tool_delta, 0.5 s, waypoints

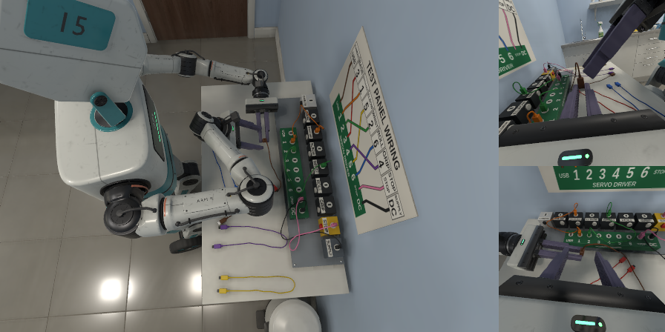R 39 906 459, 70 69 17, 7 17 -98, 65. L 63 952 478, 6 18 -98, -100 0 -6, 15. Base. Camera 1069, 1 93 36, 100 -1 0

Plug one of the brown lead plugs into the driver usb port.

R500500535500500500500 L500500500500500500485 B500500500
